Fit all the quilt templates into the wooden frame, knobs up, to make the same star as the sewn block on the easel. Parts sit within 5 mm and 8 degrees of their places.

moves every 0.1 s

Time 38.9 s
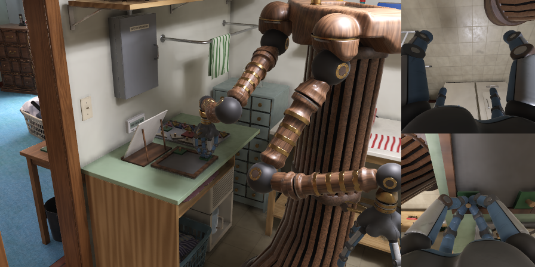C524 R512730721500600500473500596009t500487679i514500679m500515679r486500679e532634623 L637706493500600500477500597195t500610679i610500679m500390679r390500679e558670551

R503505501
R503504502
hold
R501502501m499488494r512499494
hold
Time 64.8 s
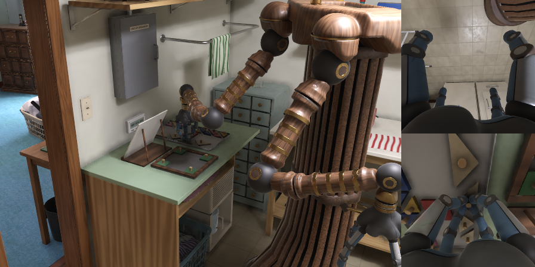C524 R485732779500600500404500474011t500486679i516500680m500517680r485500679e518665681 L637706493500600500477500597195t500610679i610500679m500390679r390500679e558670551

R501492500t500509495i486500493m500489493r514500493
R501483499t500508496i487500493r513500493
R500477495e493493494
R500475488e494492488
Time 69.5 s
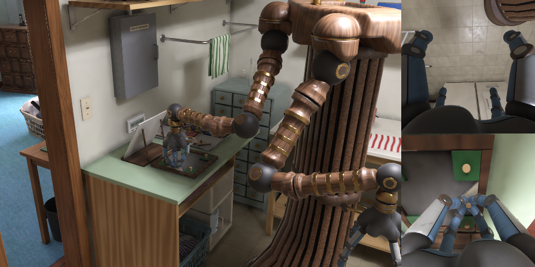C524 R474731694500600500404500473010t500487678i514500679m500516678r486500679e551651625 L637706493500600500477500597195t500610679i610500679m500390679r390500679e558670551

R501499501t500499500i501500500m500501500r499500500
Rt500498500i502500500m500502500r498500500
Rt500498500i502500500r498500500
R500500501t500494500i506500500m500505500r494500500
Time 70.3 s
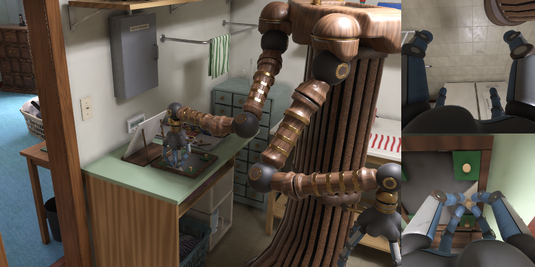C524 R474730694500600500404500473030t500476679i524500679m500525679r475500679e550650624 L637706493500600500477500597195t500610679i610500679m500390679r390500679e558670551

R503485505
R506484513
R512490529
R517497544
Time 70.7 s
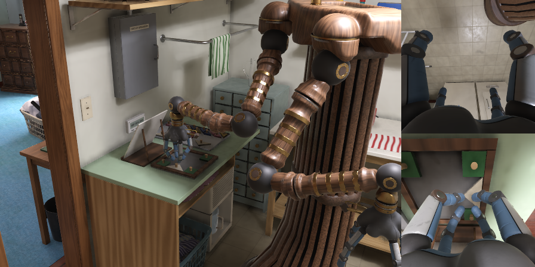C524 R477724700500600501404500473030t500475679i525500679m500525679r475500679e549650625 L637707493500600500477500597195t500610679i610500679m500390679r390500679e558670551

R522501555e484515523
R524501560e482517528
R525501562e482519532
R525501562e482520536
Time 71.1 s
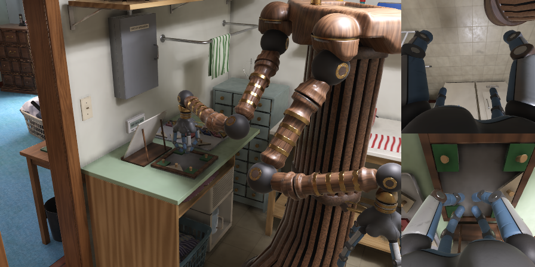C524 R485723722500600500404500473030t500475679i525500679m500525679r475500679e541658637 L637706493500600500477500597195t500610679i610500679m500390679r390500679e558670551

R525501562e483520539
R525501562e484520542
R525501561e486519545
R525502559e488517546
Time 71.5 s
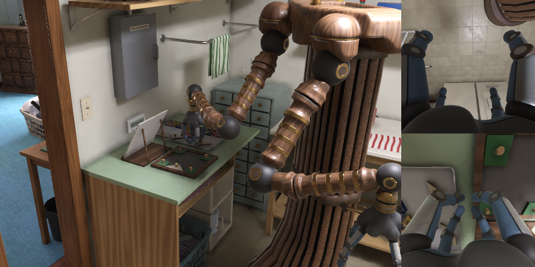C524 R496723748500600500404500473030t500475679i525500679m500525679r475500679e534666656 L637706493500600500477500597195t500610679i610500679m500390679r390500679e558670551

R522504552
R518507543
R511508526
R505507511
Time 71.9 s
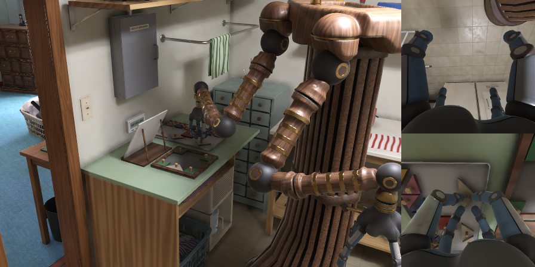C524 R505726770500600499404500473030t500475679i525500679m500525679r475500679e532672672 L637706494500600500477500597195t500610679i610500679m500390679r390500679e558670551

R501504502
hold
hold
R501501501
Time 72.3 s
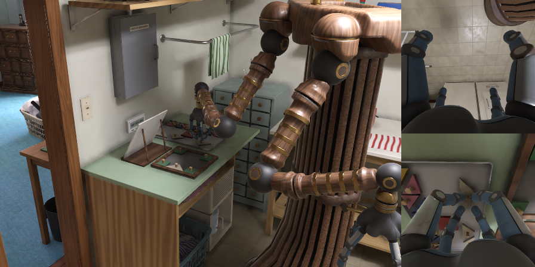C524 R505727770500600500404500473030t500475679i525500679m500525679r475500679e532672672 L637706493500600500477500597195t500610679i610500679m500390679r390500679e558670551

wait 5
R500501500
hold
R501501500
hold
hold
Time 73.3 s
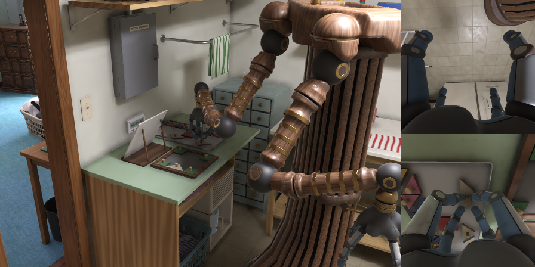C524 R505727770500600500404500473030t500475679i525500679m500525679r475500679e533672671 L637706493500600500477500597195t500610679i610500679m500390679r390500679e558670551

R501508500t500505500i494500499m500496500r506500499
R501515500
R501514500t500505500m500496500r506500500
R501510500t500505500i495500500m500495500r505500500
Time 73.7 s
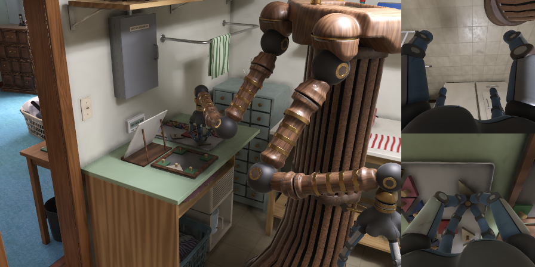C524 R505731770500600500404500473022t500480679i520500678m500522679r480500679e534673671 L637706493500600500477500597195t500610679i610500679m500390679r390500679e558670551

Rt500505500r505500500
R501502500t500505500i496500500m500495500r505500500
Rt500505500i495500500m500495500r505500500
Rt500503500i495500500m500495500r503500500
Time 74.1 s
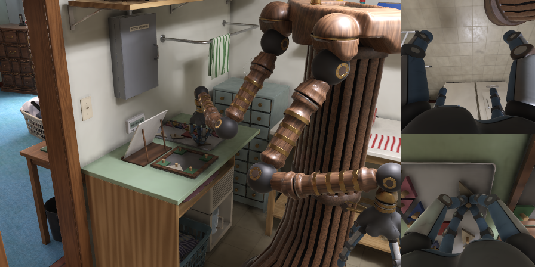C524 R505732770500600500404500473012t500486679i516500679m500517679r484500680e534673671 L637706493500600500477500597195t500610679i610500679m500390679r390500679e558670551

Rt500502498i497500498m500496498r504500497
R501500501t500505497i493500495m500492495r509500495
R501493501t500508495i489500492m500488492r513500492e494497500
R501484500500501500500
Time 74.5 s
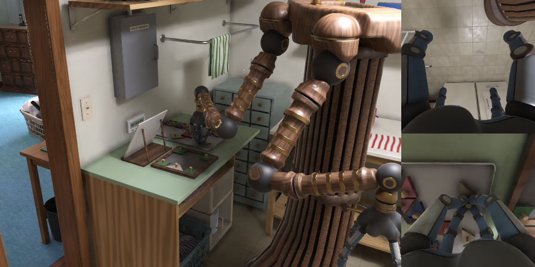C524 R505731770500600500404500473009t500487679i515500678m500516679r486500679e533672671 L637706493500600500477500597195t500610679i610500679m500390679r390500679e558670551

R500477495500504500500
R500475489500508500500r511500494e484484486
R500484473500518500500e481473468
R500495456499529500500e487466451
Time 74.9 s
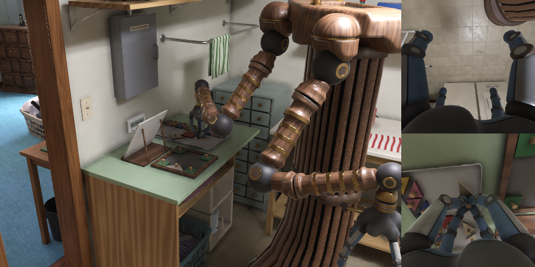C524 R505722767500600500401500483009t500487678i515500678m500516678r486500678e527666664 L637706494500600500477500597195t500610679i610500679m500390679r390500679e558670551

R499500444499536500500e493459440
R499501439500539499500e496451437
R500501438500541499500e499445438
R499501438499541499500e502442443
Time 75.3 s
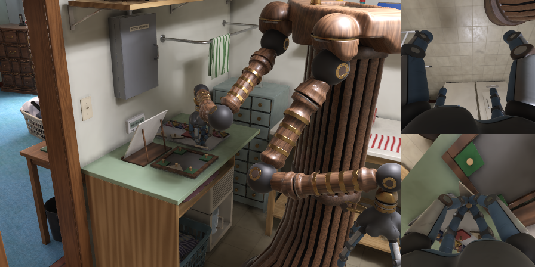C524 R504721742499600500407499537009t500487678i515500678m500516678r486500678e525645637 L637706493500600500477500597195t500610679i610500679m500390679r390500679e558670551

R499501438499541499500e505440449
R499501439499540499500e507438454
R500502443500537499500e509441462
R499503450500533500500
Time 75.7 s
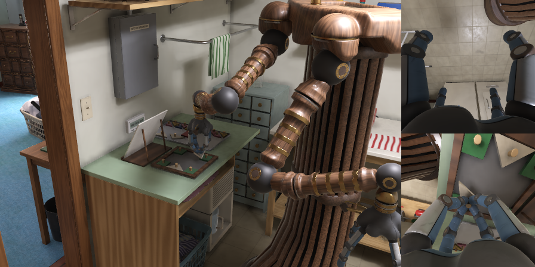C524 R503722712500600500451500587009t500487678i515500678m500516678r486500678e529619617 L637706493500600500477500597195t500610679i610500679m500390679r390500679e558670551

R500504467500522500500
R500505484499512500500
R500504495
hold
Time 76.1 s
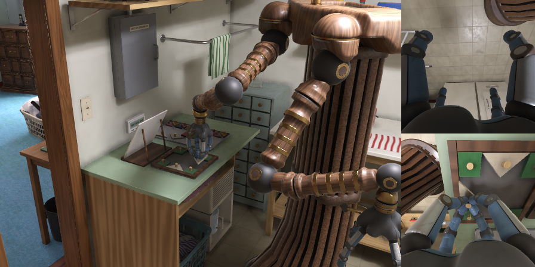C524 R503723702499600500472500596009t500487678i515500678m500516678r486500678e531610612 L637706493500600500477500597195t500610679i610500679m500390679r390500679e558670551

hold
hold
hold
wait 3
R501507501
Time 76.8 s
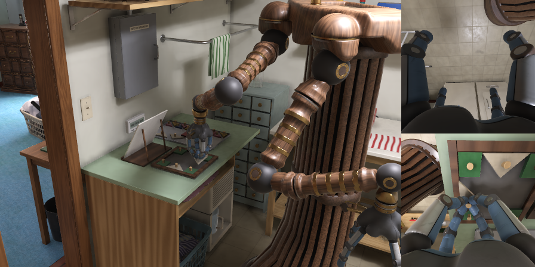C524 R503723702500600500472500596009t500487678i515500678m500516678r486500678e531610612 L637706493500600500477500597195t500610679i610500679m500390679r390500679e558670551

R501513501
R501516501500501500500
R501514501
R501511501500500500500
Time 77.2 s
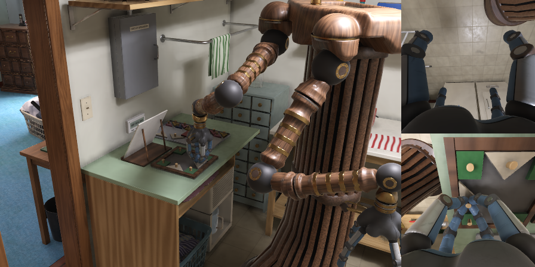C524 R503729702500600500473500596009t500487678i515500678m500516678r486500678e531613613 L637706493500600500477500597195t500610679i610500679m500390679r390500679e558670551

R502508501
R502507501m498490494r511499494
R502506501
hold
